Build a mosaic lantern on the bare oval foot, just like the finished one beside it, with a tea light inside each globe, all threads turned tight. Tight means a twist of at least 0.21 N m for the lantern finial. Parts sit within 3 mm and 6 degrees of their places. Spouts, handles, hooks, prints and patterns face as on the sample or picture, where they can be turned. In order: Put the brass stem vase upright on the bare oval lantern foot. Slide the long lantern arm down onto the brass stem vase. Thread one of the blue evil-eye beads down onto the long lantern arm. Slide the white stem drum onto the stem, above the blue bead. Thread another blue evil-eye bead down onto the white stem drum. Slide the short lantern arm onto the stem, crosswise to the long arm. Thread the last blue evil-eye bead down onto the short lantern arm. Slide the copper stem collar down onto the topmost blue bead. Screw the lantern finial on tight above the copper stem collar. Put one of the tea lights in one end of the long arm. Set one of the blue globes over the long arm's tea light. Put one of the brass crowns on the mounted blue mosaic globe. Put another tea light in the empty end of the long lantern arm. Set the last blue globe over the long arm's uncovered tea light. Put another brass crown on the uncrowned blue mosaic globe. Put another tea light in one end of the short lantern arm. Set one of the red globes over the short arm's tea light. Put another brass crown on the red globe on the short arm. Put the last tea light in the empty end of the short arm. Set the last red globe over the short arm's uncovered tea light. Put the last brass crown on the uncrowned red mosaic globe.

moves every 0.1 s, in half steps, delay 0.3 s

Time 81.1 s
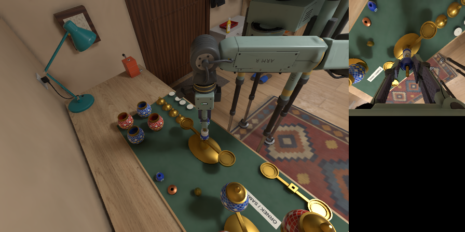C548 R513611342500600500513500599031e602562342

R500512500
R500504500
hold
hold
R500500500500500500514
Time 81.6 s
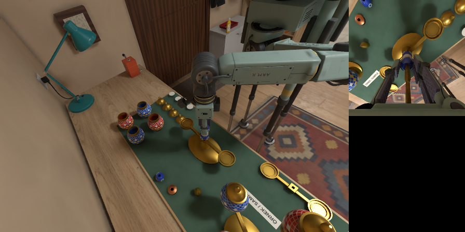C548 R513620342500600500513500599031e603566340

hold
hold
hold
hold
hold
R500492500
